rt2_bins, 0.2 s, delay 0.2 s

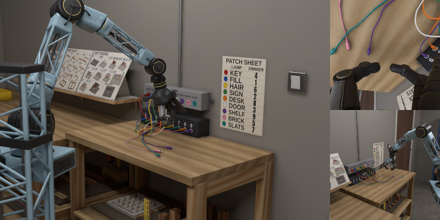R 642 -336 112, 16 -22 -96, 99 3 16, 23, tips 0 -24 158, 30 124 157, 0 22 160, -30 125 157. Base. Camera -1297 -1090 573, 91 37 -19, 38 -93 1

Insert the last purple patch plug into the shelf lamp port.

0 120 126 108 128 131 121 216 128 128 128 128 128 128 128 128 128 128 128 128 128 128 128
